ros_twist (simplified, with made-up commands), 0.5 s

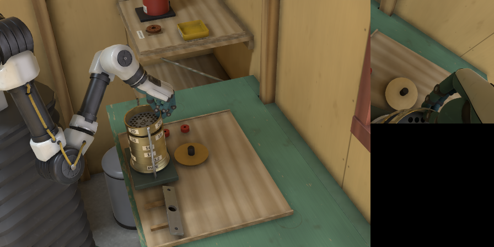R 330 -331 1009, -3 4 -100, 69 -73 -5, 0, tips 14 41 124, 24 50 125, 7 53 124, -10 43 56, -22 42 51. Base. Camera -495 -1131 1820, 61 52 -60, 61 -79 -7

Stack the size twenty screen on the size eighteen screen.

twist: {linear: {x: 0.006, y: 0.003, z: -0.010}, angular: {x: 0.04, y: 0.06, z: 0.00}}
gripper: {position: 0.000}
thumb: {thumb_x: 0.000, thumb_y: 0.000, thumb_z: 0.000}
index: {index_x: 0.000, index_y: 0.000, index_z: 0.000}
middle: {middle_x: 0.000, middle_y: 0.000, middle_z: 0.000}
ring: {ring_x: 0.000, ring_y: 0.000, ring_z: 0.000}
little: {little_x: 0.000, little_y: 0.000, little_z: 0.000}
cmd_vel: {linear: {x: 0.000, y: 0.000}, angular: {z: 0.000}}
